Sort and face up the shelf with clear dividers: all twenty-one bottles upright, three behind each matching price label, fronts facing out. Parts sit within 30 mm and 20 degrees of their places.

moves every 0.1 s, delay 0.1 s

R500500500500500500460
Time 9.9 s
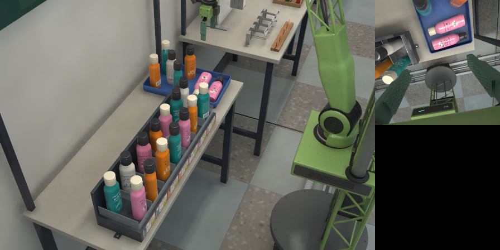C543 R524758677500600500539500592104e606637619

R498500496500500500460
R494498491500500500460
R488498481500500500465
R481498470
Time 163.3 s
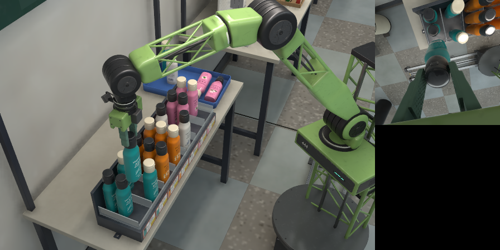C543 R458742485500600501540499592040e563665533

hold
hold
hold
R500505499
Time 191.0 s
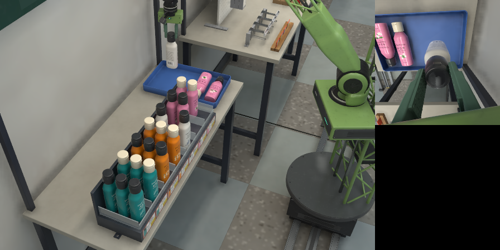C543 R481780707500600500402500519039e581666680

R501450478500519500500
R501452472500520500500
R501455468500520500500
R501460463500520500500
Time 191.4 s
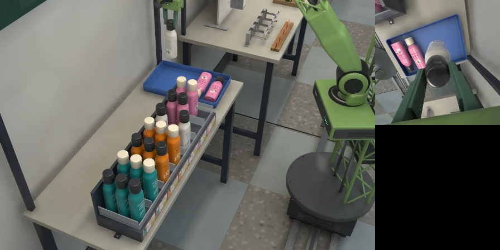C543 R481759697499600500411500546039e589659674

R501466458500520500500
R502472453500520500500
R502478451500520500500
R501485448500520500500
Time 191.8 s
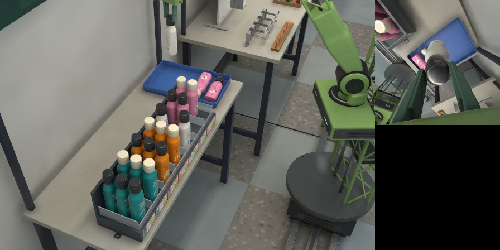C543 R482743677500600500432500573039e595654662

R501491446500520500500
R502495446500520500500
R502498446500520500500
R502499446500520500500
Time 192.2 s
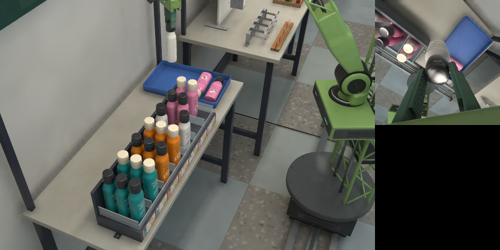C543 R483740656500600501454499589039e596652654

R502499445500520501500
R502499445499520501500
R502499446499520500500
R502499446500519499500
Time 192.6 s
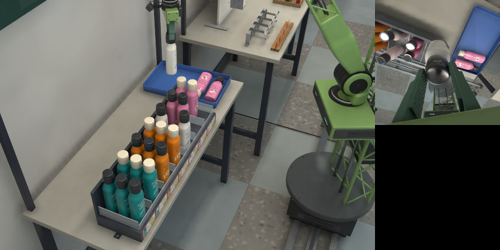C543 R484740633499600501482499598039e597652643

R502500445500517500500
R502500445500514501500
R502501446500511500500
R502502446500507500500
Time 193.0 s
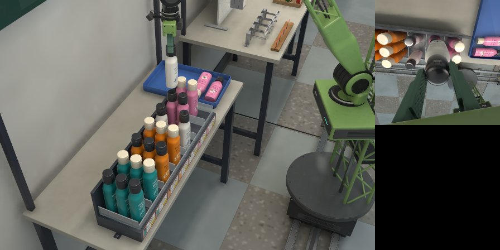C543 R486740606499600501510499600039e596654629

R501504447499503500500
R502504455499501500500
R501508465
R501518479
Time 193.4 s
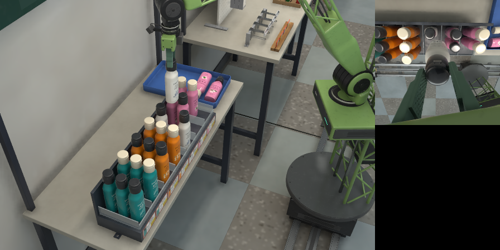C543 R486742587500600501514499599039e595657621

R500530491500500500500
R500542499
R500550501
R500553501
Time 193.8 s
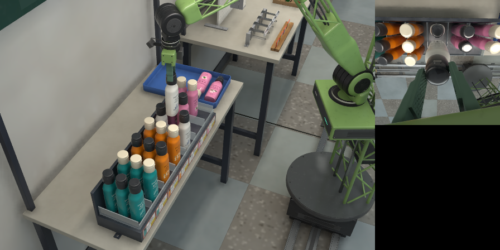C543 R487757581499600500515500599039e590661617

R500554500
R501552500
R501551500
R500544501
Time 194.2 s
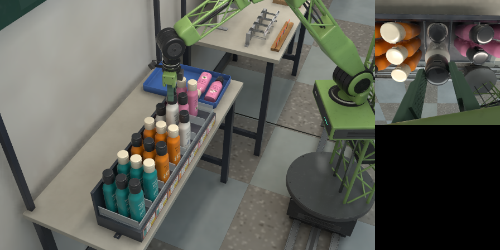C543 R486778581499600500515500599039e585665615

R500535500
R501523500
R501514500
hold
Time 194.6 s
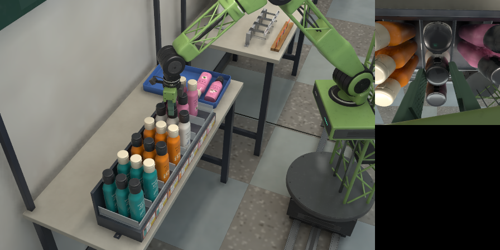C543 R487795581499600500515500599039e579670613

R500505500
R500505500
hold
R500506500500500499520
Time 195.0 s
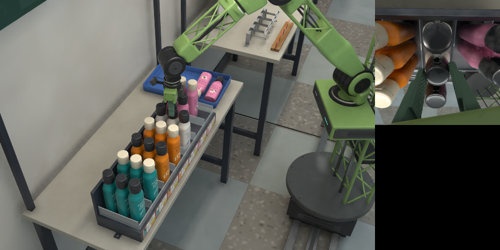C543 R487795581499600500515500599038e579670613

hold
hold
hold
hold
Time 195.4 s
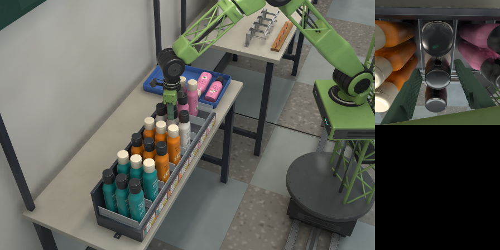C543 R487797581500600500515500599059e579671613

hold
R500493500
R500485500
R500477501
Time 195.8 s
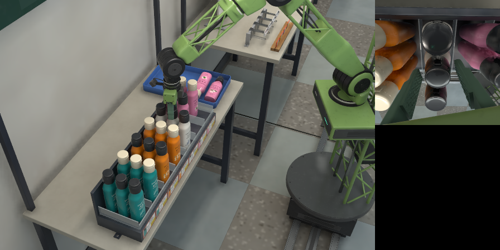C543 R487795581500600500515500599059e579671613

R502473503500500500492
R509478513
R517485524500502500500
R524493533499511499500
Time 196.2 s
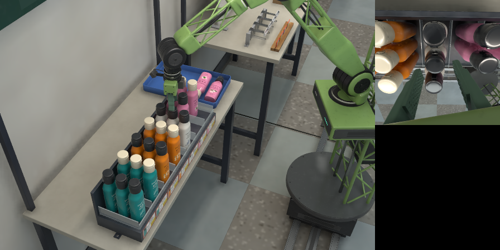C543 R488785583500600500515500599051e584666616

R527495536497522499500
R526497535496532498500
R523499531495539498500
R521500529494542497500
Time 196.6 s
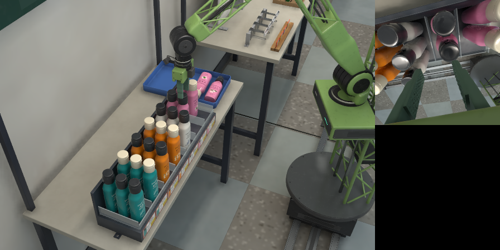C543 R499783598501600496543503590051e592657626

R521499529494542497500
R520499528495541497500
R521500527495541496500
R520500528494541496500
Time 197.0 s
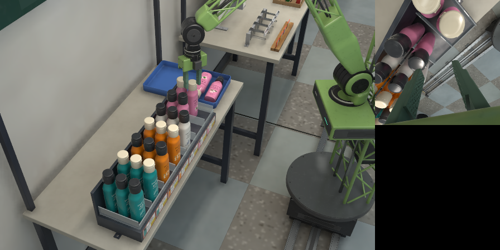C543 R508783611500599487588506547051e599651635

R519500528495540496500
R518499526496533496500
R516500523497524496500
R513500517498514498500
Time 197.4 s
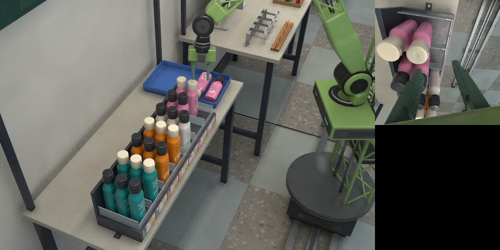C543 R516783623496598481600502491051e606647644

R509500511500506499500
R504500505
hold
R500500500
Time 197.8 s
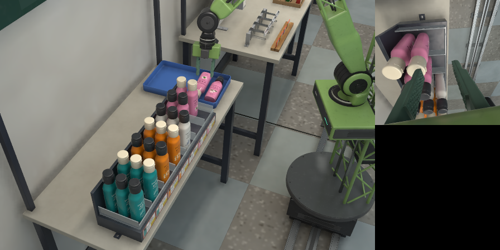C543 R520783628496598480598500478051e609645646

hold
hold
B497494498
B492483495
B487470492
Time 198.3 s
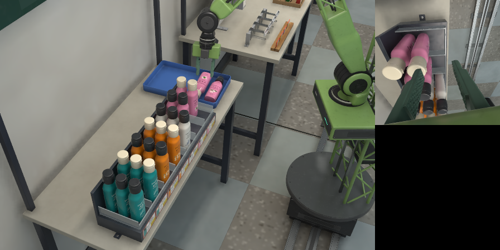C543 R520783630496598480598500478051e611645650

B482459488
B478451486
B476445484
B476442483
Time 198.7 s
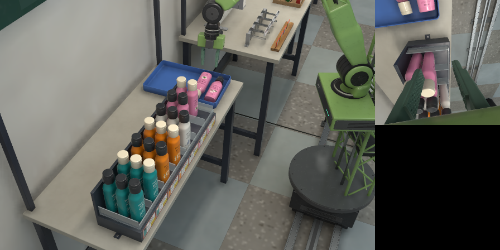C543 R526783651495598480597500475051e617645667

B477442484
B479446485
B482453487
B486462489
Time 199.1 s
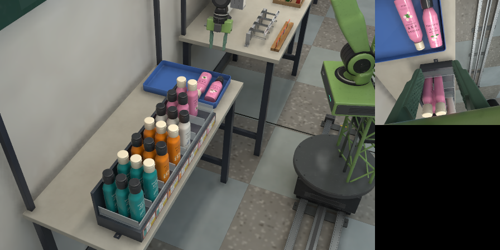C543 R537783685494598480596500470051e627645696

B491473492
B495486495
hold
hold
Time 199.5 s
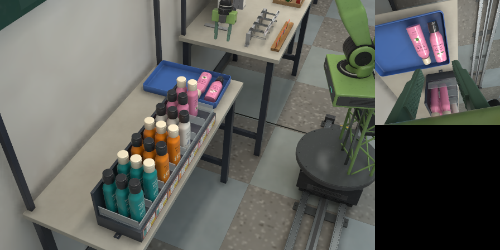C543 R542783702494598480595500468051e633645710

hold
hold
hold
hold
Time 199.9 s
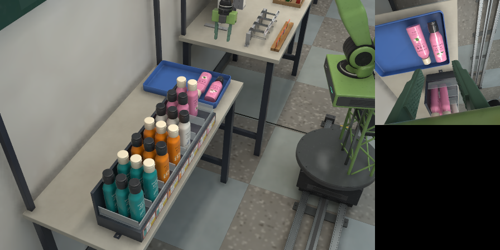C543 R542783701494598481595500468051e633645710

R501506502
R501512505
R501521507500501500500
R502528508
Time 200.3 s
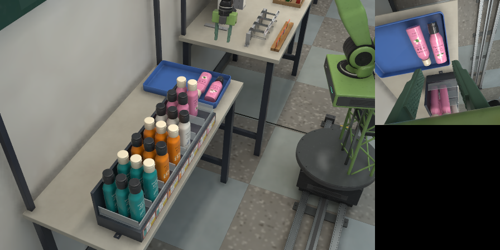C543 R542786703494598481595500468051e630646711

R502537506
R500544502
R500549500
R500550500
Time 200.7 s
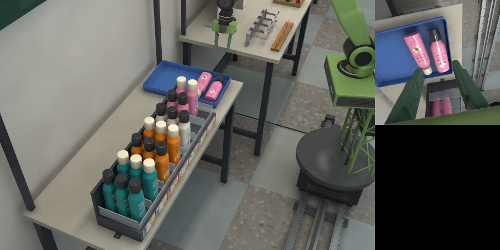C543 R542803705494598481594500467051e618654713

R500549500
R500547500
R500540500
R500532500
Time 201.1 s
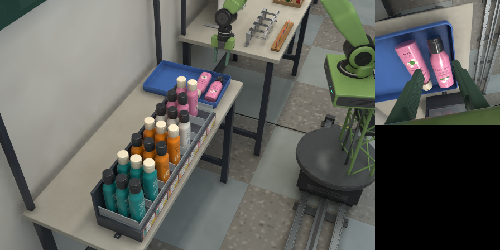C543 R543824705494598481594500467051e604664713

R500522500
R500513500
R501505500
hold
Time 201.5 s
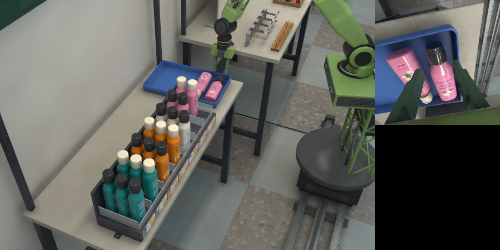C543 R542832705493598481594500467051e600668714

hold
hold
R499505500
R499510500
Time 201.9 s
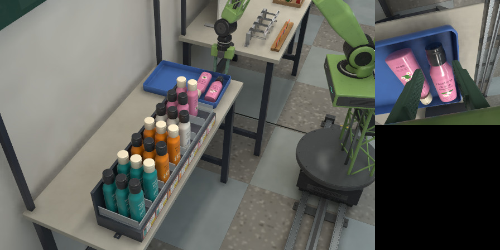C543 R543833705493598481594500467051e600668714

R499519500
R500525500
R500527500
R500522500
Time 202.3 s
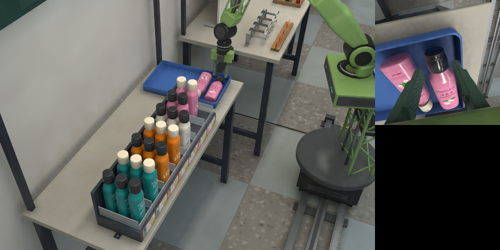C543 R542842705494598481594500467051e592675714

R500515500
R499510500
R500504500
hold
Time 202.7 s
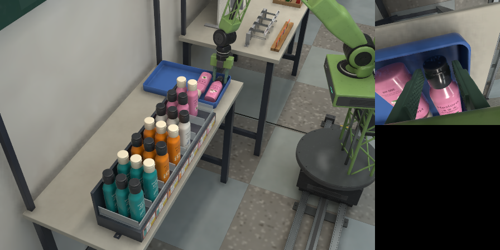C543 R542847705494598481594500467051e589678714

R500500500
R500500500500500500480
hold
hold
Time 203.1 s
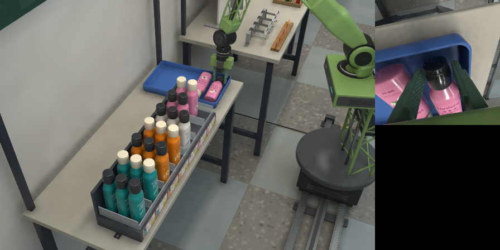C543 R542848705493598481594500467041e589678714

hold
hold
hold
R500498500501500500500
R500495500503500499500
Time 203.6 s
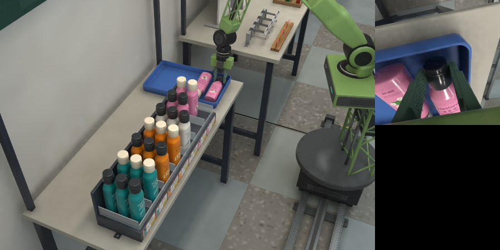C543 R542848705494598481594500467039e589678714

R500492500505500498500
R500489501507500497500
R500487501508500497500
R501486501509500497500
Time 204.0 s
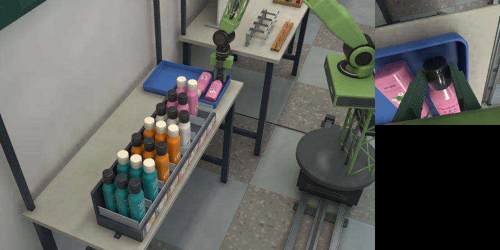C543 R542845705496599488594499467039e591676711

R501485501510500496500
R500482501511500496500
R500480501512500496500
R502475502516500494500
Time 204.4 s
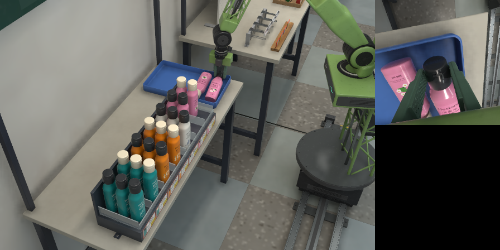C543 R543837706503600506594499467039e595671703

R501471502521500492500
R501467503525500491500
R501465504528500490500
R501464503529500490500
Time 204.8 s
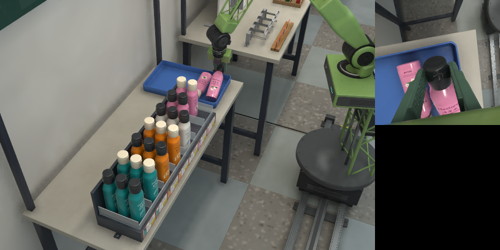C543 R543825707514592537594499467039e598670690

R501466502525500492500
R500465502518499495500
R499457505511495500500
R498449508507489504500
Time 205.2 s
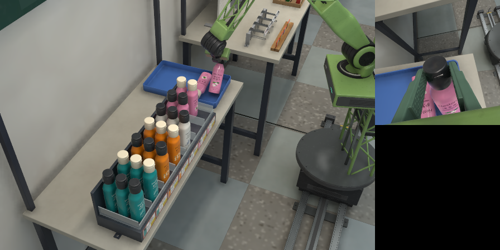C543 R543812708521575563595501468039e598672683

R498445511507482504500
R496445513510478503500
R495445513512476502500
R493444511513475502500
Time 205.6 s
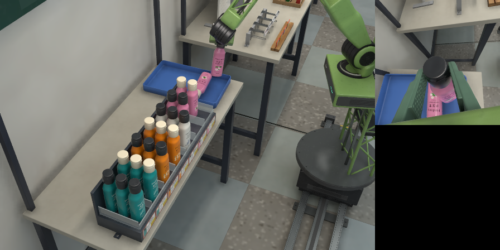C543 R541786714497565576599510496039e618655683

R492444508513474502500
R490444505514475502500
R488443501515476503500
R484445497515476503500
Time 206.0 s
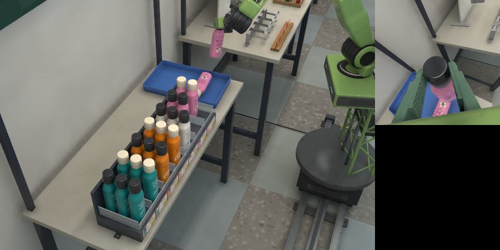C543 R538765717469550580595511530039e632647685

R479450496515478503500
R474459496514481503500
R466475497513484502500
R462487500511488501500
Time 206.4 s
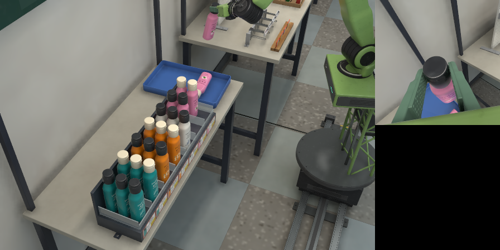C543 R529744715441531575580506560039e644641688

R460496503508493500500
R466499504505496501500
R476500504
R486500504501500501500
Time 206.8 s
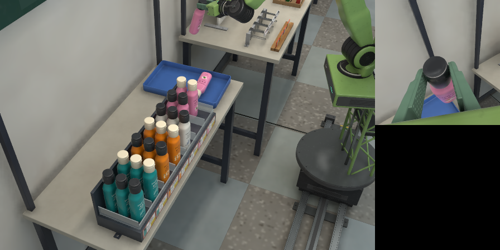C543 R512740716431521570571499570039e634645689

R495500502
hold
hold
hold
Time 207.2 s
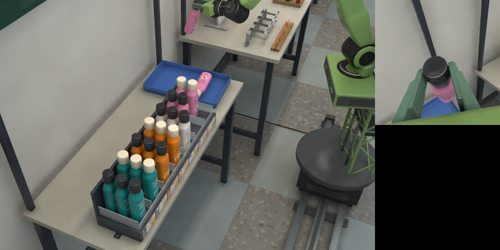C543 R509741716432521570571499570039e633646689

R500500500501500501500 B501502502
B503508511
B506518527
B510528543
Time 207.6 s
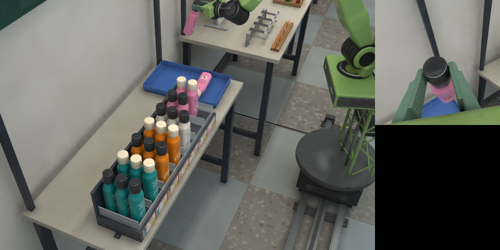C543 R508741710430520568570500572039e632646687

B513536556
B517541564
B521543568
B522541567
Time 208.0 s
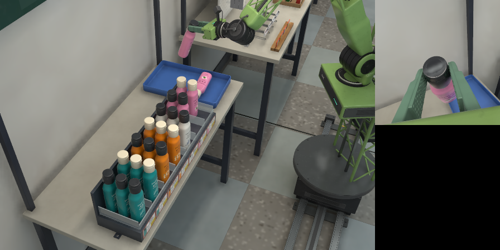C543 R503741648418520553554500584039e629646649

B521536562
B519529552
B515520537
B509511521
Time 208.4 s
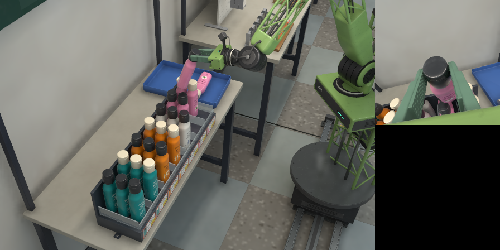C543 R505741603411520541542499591039e630646625

hold
hold
hold
hold
